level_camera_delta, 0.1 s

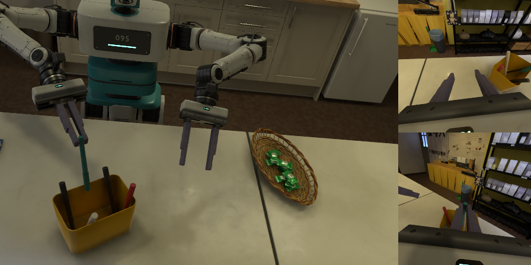R -197 679 734, 52 34 -78, -83 1 -55, 11. L 104 750 766, -6 63 -78, -99 -16 -5, 64. Camera 1855, 10 64 76, 99 -15 0

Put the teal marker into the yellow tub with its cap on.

R503533497500500500498 L500500500
